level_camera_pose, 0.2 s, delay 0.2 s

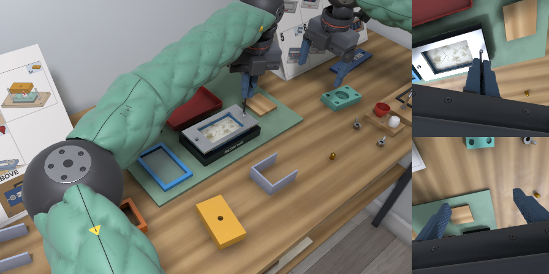R 313 529 785, 0 100 0, 63 0 -78, 100. L 129 547 709, 0 100 0, 98 0 19, 4. Base. Camera 667, 4 70 71, 100 -6 0
R578632446500600500563500422100 L532637427500600500598500519004 B500500500

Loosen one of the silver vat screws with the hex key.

L532638427500600500598500519000
